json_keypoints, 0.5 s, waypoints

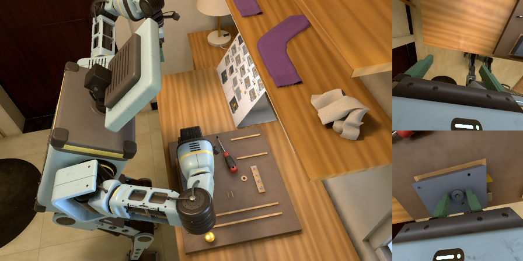R 390 -85 74, 0 0 -100, 5 -100 0, 40. L 317 364 324, 0 0 -100, 0 -100 0, 110. Base. Camera 383 -764 1152, 2 63 -78, 99 -13 -7
{"right": {"points": [389.8, -85.0, 194.1, 388.2, -55.7, 74.0, 391.2, -115.2, 74.2]}, "left": {"points": [316.7, 364.4, 444.1, 316.6, 299.4, 324.1, 316.7, 429.4, 324.1]}, "base": [0.0, 0.0, 0.000]}

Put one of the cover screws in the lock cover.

{"right": {"points": [448.3, -87.8, 220.8, 458.2, -60.3, 100.7, 438.2, -116.4, 101.0]}, "left": {"points": [316.5, 364.5, 444.3, 316.5, 299.4, 324.3, 316.6, 429.4, 324.2]}}
